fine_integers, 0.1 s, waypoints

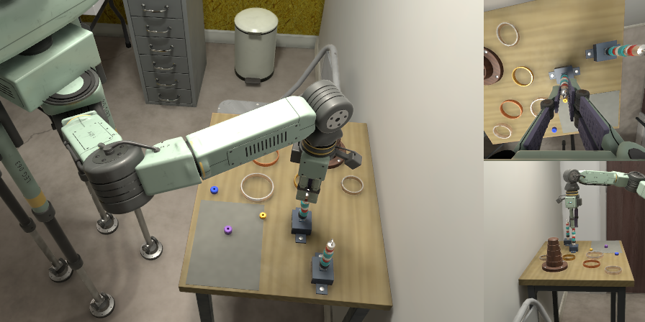R 749 138 140, 0 0 -100, 30 -95 0, 13. Base. Camera 911 -391 875, -34 54 -77, 84 54 1
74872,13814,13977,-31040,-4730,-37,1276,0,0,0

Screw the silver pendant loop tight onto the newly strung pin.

74953,13871,13977,-30859,5817,-49,20,15,-2,1
